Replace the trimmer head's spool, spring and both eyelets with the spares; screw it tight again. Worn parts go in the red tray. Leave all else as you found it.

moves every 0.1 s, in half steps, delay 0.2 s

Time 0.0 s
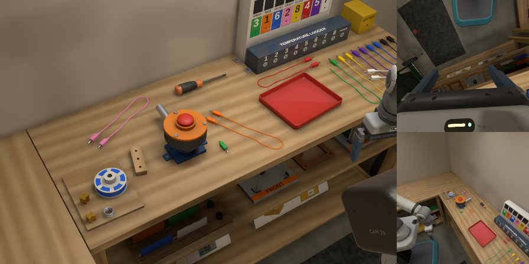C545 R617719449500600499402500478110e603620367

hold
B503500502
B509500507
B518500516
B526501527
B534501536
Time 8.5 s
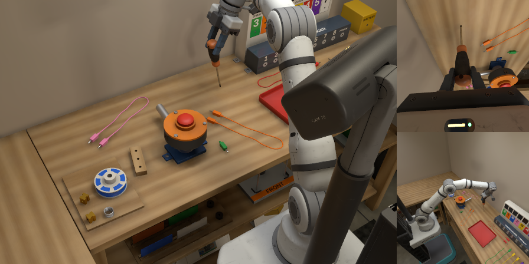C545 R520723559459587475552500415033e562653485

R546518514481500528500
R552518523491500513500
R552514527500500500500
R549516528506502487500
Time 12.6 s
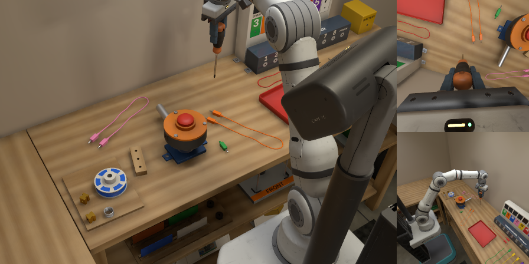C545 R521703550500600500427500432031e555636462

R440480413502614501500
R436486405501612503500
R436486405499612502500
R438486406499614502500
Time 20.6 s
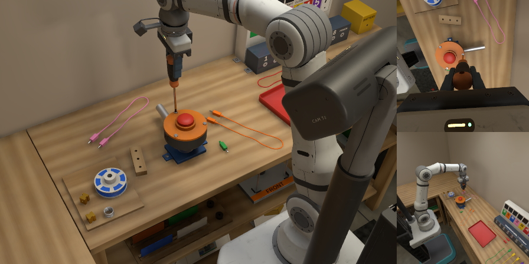C545 R492703506500600500430500572031e552626438

R503504499500378500500
R503504499500380500500
R503504499500380500500
R502504501500378500500
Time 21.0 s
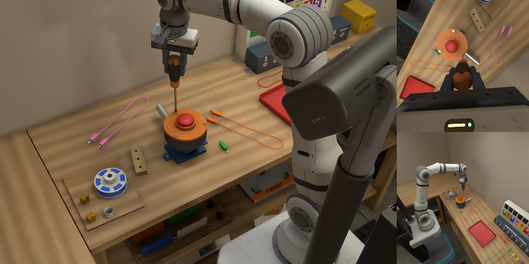C545 R493703505500600500400500493031e553626438

R502504501500378500500
R502504501502380501500
R502504501502380501500
R501504503500380500500
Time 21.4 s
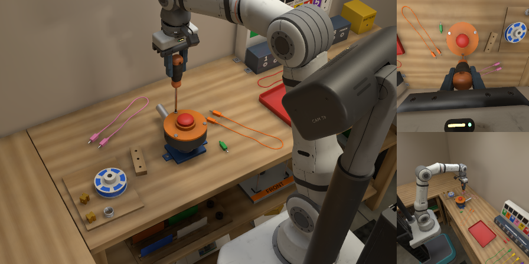C545 R493703506500600500433500426031e553626437

R499504504500378500500
R499504504500378500500
R498504503500380500500
R498504503500380500500
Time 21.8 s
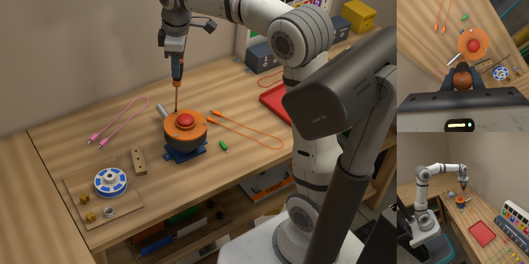C545 R493703506500600500513500401031e553626438

R498504503500378500500
R498504503500380500500
R496504502500384500500
R497504501500394500500
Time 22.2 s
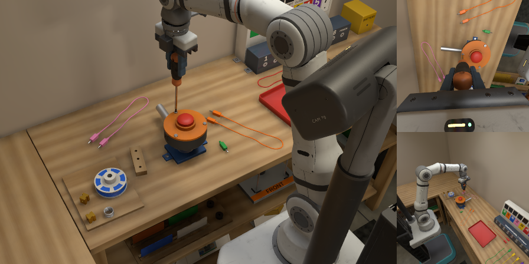C545 R493703507500600500584500446031e553626438

R497504501500432500500
R500504500500472500500
hold
hold
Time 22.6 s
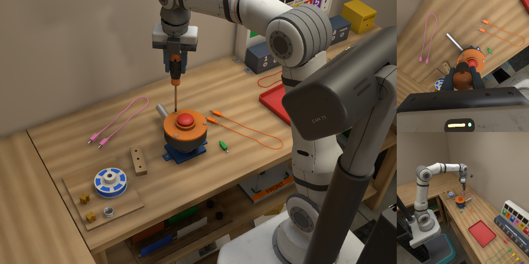C545 R493703507500600500600500493031e552626438

R500498500
R499494502500506500500
R502492501500544500500
R503492499499586502500
R504494498499608502500
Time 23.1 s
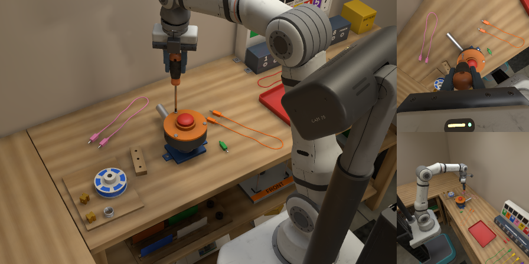C545 R493702507500600500599500488031e552626438

R504498498500614500500
R502500497500618500500
R501500496500618500500
R501498496499618502500
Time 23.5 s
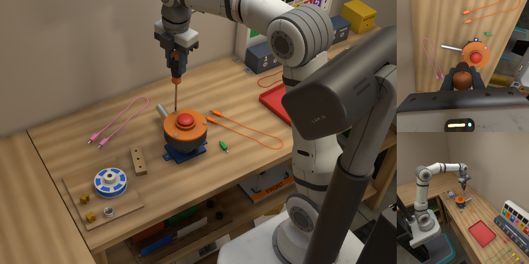C545 R493701507500600500561500421031e553626438

R501498496499618502500
R501498496499620502500
R498500496500618500500
R498500496500618500500
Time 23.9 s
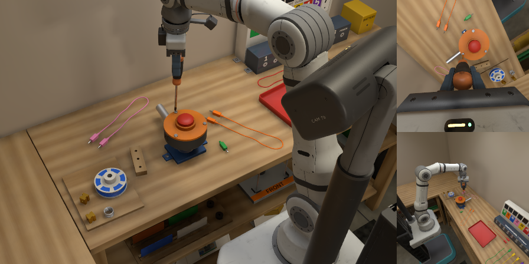C545 R493701506500600500469500405031e553626437

R497500498499618502500
R497498498499618502500
R497498498499618502500
R496500499500618500500
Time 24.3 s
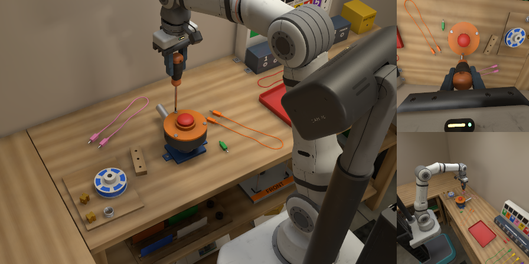C545 R493701506500600500412500453031e553626437

R497500501500620500500
R497500501499620502500
R499498502499618502500
R498498503500618500500
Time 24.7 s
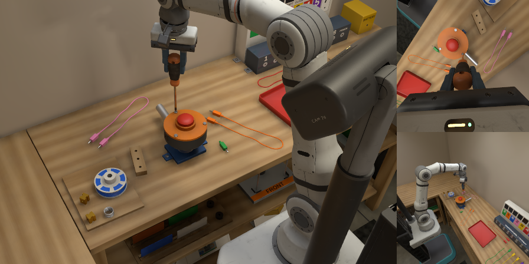C545 R492701505500600500407500537031e553626437

R498500503500618500500
R499502502500614500500
R501504503502604501500
R501508503502566501500
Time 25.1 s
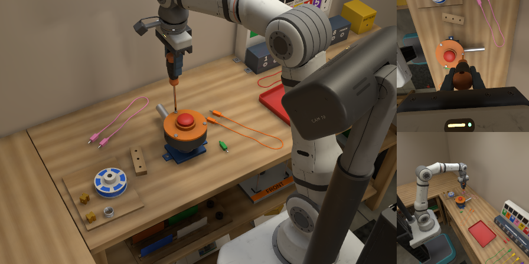C545 R491701506500600500468500595031e552626438

R500512500500518500500
R501508498500460500500
R499506497500414500500
R499506497501390498500
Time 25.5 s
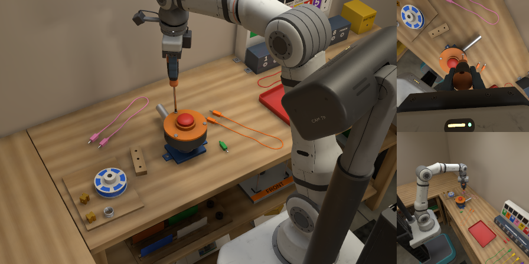C545 R492703506500600500502500600031e552626438

R501506498501382498500
R501506498500378500500
R503506499500378500500
R503506499501380498500
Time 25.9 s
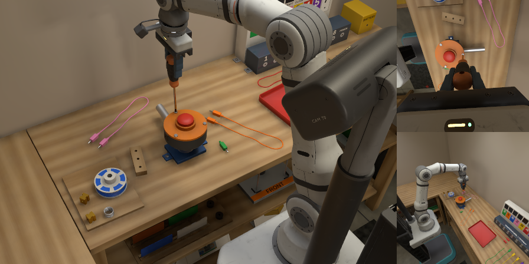C545 R492702506500600500430500572031e552626438

R503506499501380498500
R502506501501378498500
R503506502501378498500
R503506502500380500500
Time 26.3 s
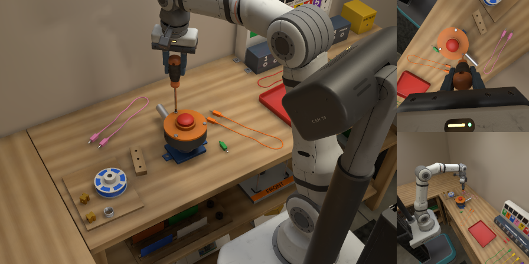C545 R493702505500600500400500493031e553626437

R502506504500380500500
R502506504501380498500
R501506503501378498500
R499506504500378500500
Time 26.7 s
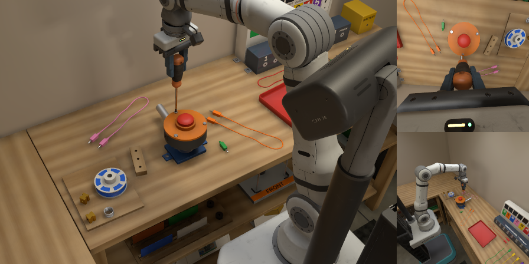C545 R493702506500600500441500419031e553626437

R499506504500380500500
R499506504500380500500
R498506503500378500500
R498506503500378500500
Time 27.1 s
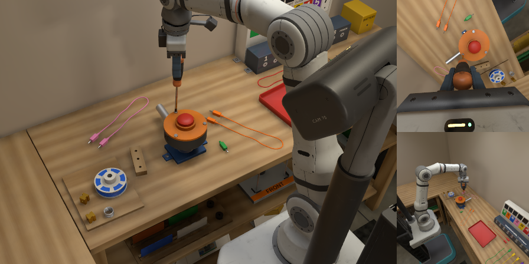C545 R493702506500600500523500403031e553626438

R498506503500380500500
R496506502500384500500
R496506502500394500500
R497506501500432500500
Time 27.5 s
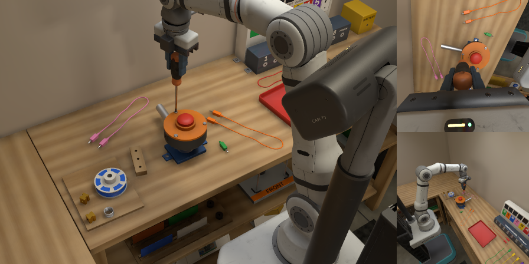C545 R493702507500600500593500464031e552626438

hold
R500506500500494500500
hold
hold
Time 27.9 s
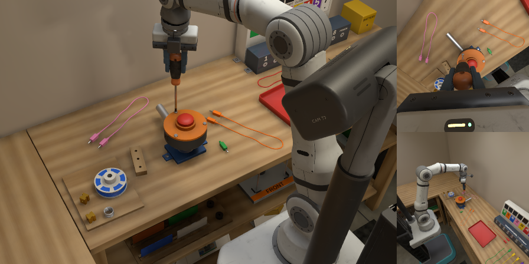C545 R493702507500600500600500493031e552626438

R499500502
R499494502500506500500
R500490500500544500500
R504490498502584501500
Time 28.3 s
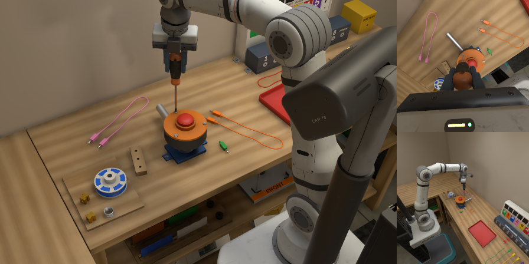C545 R492702507500600500600500491031e552626439

R504496498502608501500
R504500498499616502500
R502500497499618502500
R502498497500618500500
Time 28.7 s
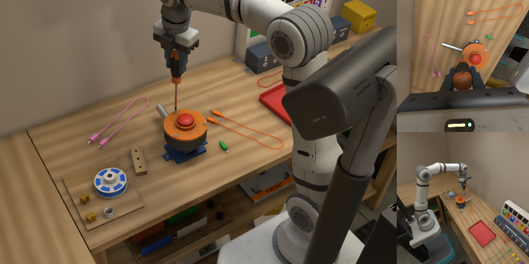C545 R493701507500600500569500428031e553626438

R501498496500618500500
R498498496499618502500
R498500496499618502500
R499500494499618502500
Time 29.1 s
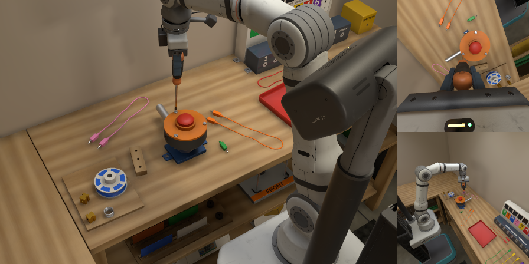C545 R493701506500600500490500401031e553626437

R498500496500618500500
R498498496500618500500
R497498498499618502500
R498498499499620502500
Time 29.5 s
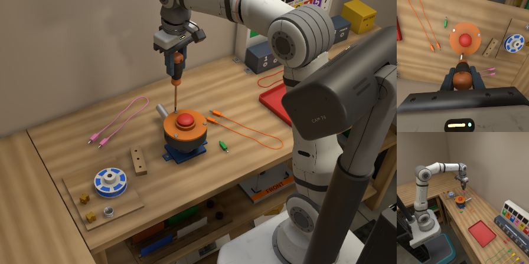C545 R493701505500600500412500452031e553626437

R497500501499620502500
R496500499500618500500
R496500502500618500500
R496498502499618502500
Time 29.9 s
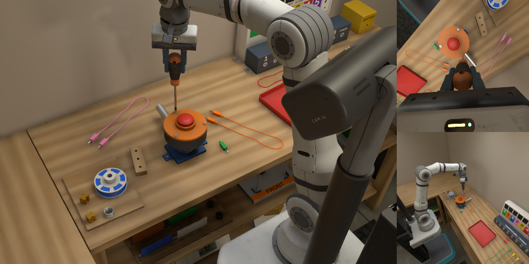C545 R492701505500600500404500527031e553626437

R498500503499618502500
R499500502500618500500
R501502503500614500500
R501504503502604501500
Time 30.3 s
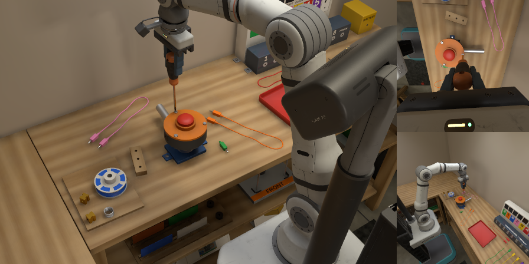C545 R491701506500600500458500591031e552626438

R502508501502566501500
R500510500500518500500
R498508499500460500500
R499506497500414500500
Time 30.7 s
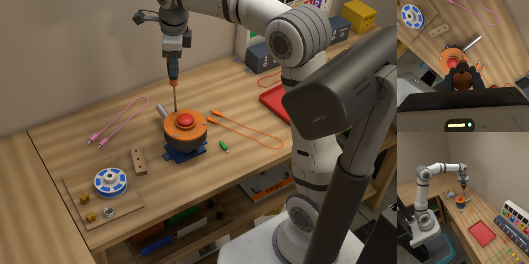C545 R492702506500600500502500600031e552626438

R499506497501390498500
R501506498501382498500
R501506498500380500500
R503506499500380500500
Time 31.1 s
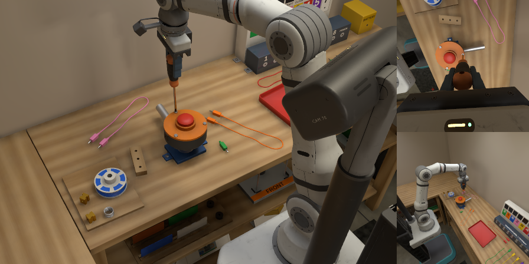C545 R492702506500600500438500579031e552626438

R503506499501378498500
R502506501501378498500
R503506502500380500500
R503506502500380500500
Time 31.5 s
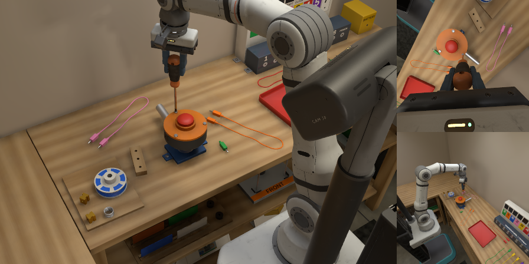C545 R492702505500600500400500504031e553626437

R503506502500378500500
R501506503501378498500
R501506503501380498500
R499506504500380500500
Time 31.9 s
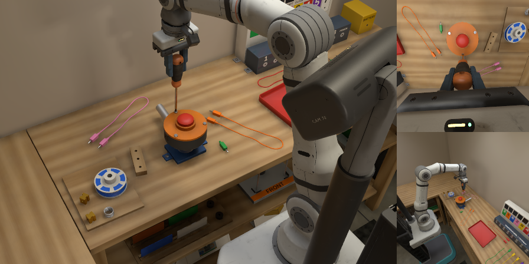C545 R493702506500600500433500426031e553626437

R501506506500380500500
R499506504500378500500
R499506504502378501500
R498506503500380500500
